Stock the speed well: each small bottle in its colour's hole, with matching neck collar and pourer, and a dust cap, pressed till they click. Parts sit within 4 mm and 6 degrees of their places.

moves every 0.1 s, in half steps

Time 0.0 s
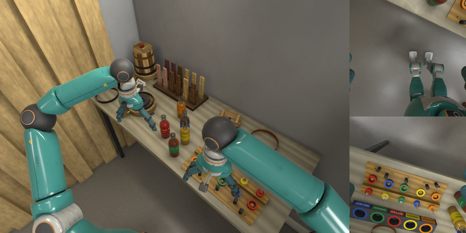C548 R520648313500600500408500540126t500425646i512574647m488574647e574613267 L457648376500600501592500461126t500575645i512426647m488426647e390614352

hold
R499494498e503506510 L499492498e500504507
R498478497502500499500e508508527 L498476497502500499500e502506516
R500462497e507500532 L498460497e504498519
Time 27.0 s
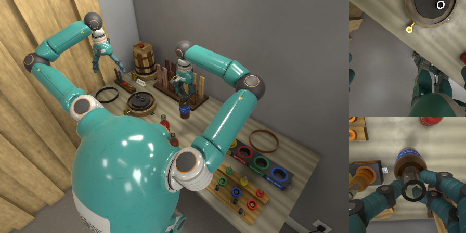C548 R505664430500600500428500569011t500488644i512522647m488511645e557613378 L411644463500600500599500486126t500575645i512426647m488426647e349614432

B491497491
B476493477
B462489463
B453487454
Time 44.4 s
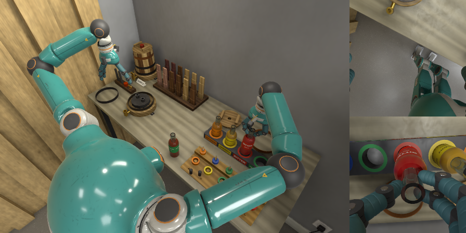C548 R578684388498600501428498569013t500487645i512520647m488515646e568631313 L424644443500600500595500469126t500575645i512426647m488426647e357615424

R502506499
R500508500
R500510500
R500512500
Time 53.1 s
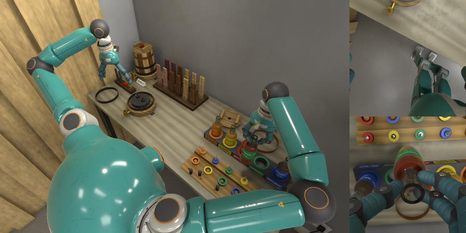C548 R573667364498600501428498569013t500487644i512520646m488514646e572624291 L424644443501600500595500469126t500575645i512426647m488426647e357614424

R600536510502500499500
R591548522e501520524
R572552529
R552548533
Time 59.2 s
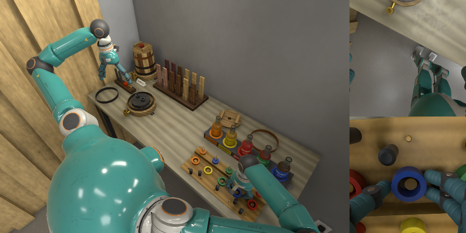C548 R558727339500600500428500569038t500472645i512527647m488528647e572645269 L424644443500600500595500469126t500575645i512426647m488426647e357614424

Rt500502500i500495500m500495500
Ri500499500m500499500
Rt500507498i500494499m500495499
Rt500515495i500490497m500491497
Rt500519494i500486496m500487496
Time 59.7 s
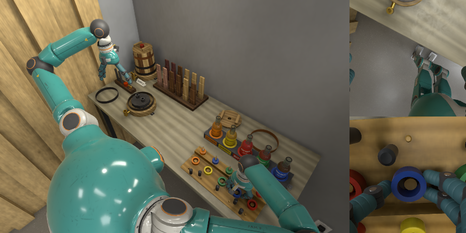C548 R558727339500600500428500569034t500474646i512526647m488525647e572645269 L424644443500600500595500469126t500575645i512426647m488426647e357614424

hold
R500498500t500512497i500489497m500491498
R500482500
R501462502
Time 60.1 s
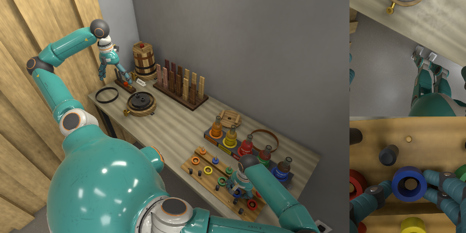C548 R558726339500600500428500569033t500475645i512525647m488524646e572644269 L424644443500600500595500469126t500575645i512426647m488426647e357614424

R504438502
R508422504e497456492
R522410509
R537406512
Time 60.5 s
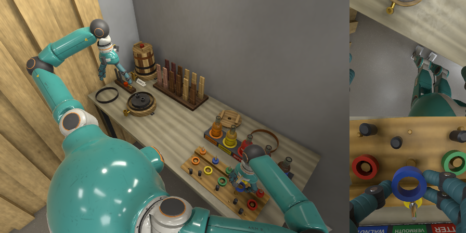C548 R561710340500600500428500569033t500475645i512525647m488524647e572636268 L424644443501600500595500469126t500575645i512426647m488426647e357614424

R552410516
R563418520501500502500
R575430526
R582440529
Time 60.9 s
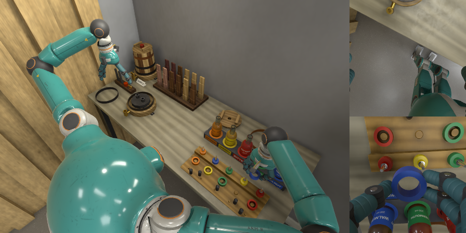C548 R574692345499600501428499569033t500475645i512525647m488524647e571631269 L424644443500600500595500469126t500575645i512426647m488426647e357614424

R587450530
R593458530
R595468534t500513496m500490497e506496558
R595478534t500515495i500487496m500489497e504498562
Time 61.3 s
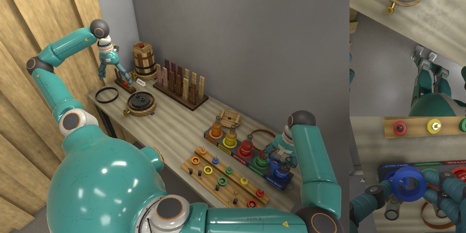C548 R593683351499600500428499569033t500475645i512525647m488524647e573630280 L424644443500600500595500469126t500575645i512426647m488426647e357614424

R587490530t500517494i500486496m500488496e503504560
R572504523i500485496m500487496e501508554
R546514515t500517494
R523518508502500499500
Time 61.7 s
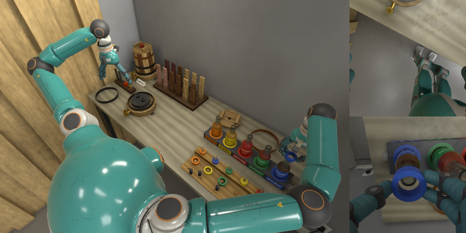C548 R608683357499600500428499569032t500475645i512525647m488524646e573632291 L424644443500600500595500469126t500575645i512426647m488426647e357615424

R508514501t500514495i500487496m500489497
R503506500t500512497i500489497m500491498
hold
hold
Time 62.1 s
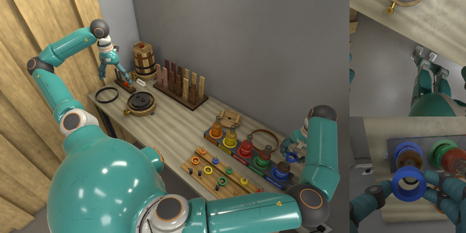C548 R610684357499600501427499569033t500475646i512525647m488524646e573633292 L424644443501600500595500469126t500575645i512426647m488426647e357615424

R498502501
R497506502
R497506502
R497504502498500501500
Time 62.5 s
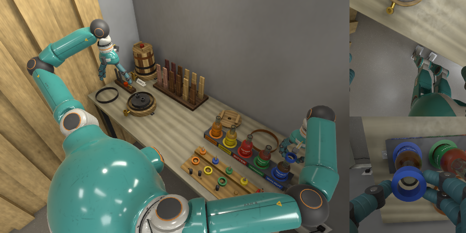C548 R609685357499600501428499569033t500475646i512525647m488524646e573633292 L424644443500600500595500469126t500575645i512426647m488426647e357615424

R498506501
R500510503
R500514500
R500516500
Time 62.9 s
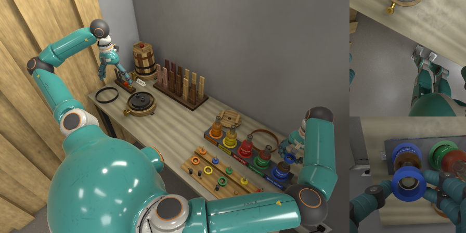C548 R609688358499600500428499569033t500475646i512525647m488524646e573634293 L424644443500600500595500469126t500575645i512426647m488426647e357615424

R502524499
R500532500
R500538500
R500540500
